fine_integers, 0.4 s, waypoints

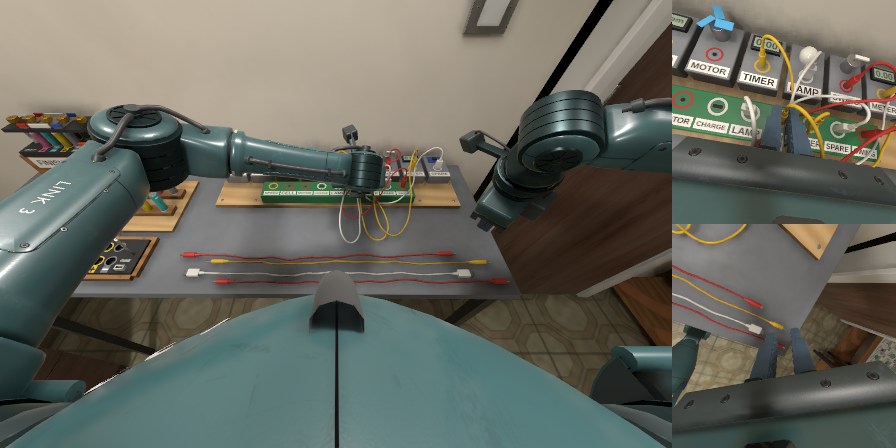R 374 -274 147, 24 -25 -94, 66 -67 34, 18. L 568 -46 68, 71 -1 -70, -1 -100 1, 8. Base. Head 0 52. Camera 104 1 475, 62 0 -79, 0 -100 0
37362,-27377,14718,26010,10633,1860,1849,56751,-4643,6815,28886,-74,12110,847,0,0,0,22,9057

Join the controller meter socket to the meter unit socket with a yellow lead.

37425,-27403,14648,26018,10637,1848,1849,56522,-4659,4511,28909,-101,12039,0,-6,1,-2,23,9054
